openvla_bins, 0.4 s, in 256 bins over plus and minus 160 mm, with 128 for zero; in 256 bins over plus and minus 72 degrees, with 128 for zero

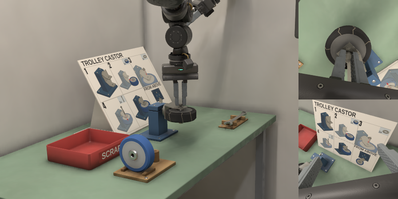R 125 -287 1688, -75 66 9, -11 -27 96, 110. L 100 6 1457, 4 97 22, -100 4 -1, 12. Base. Camera 472, -4 -97 -22

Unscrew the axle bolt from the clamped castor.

128 128 128 128 128 128 255 128 128 128 126 79 117 62 128 128 128
